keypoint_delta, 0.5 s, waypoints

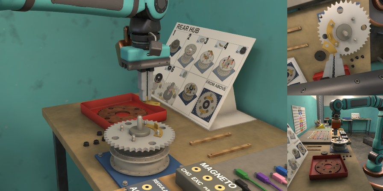R 5 278 827, 0 100 0, -88 0 -47, 2. Base. Camera 438, 0 32 95, 100 0 0

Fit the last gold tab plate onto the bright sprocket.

R448537421496500497504500501 B500500500
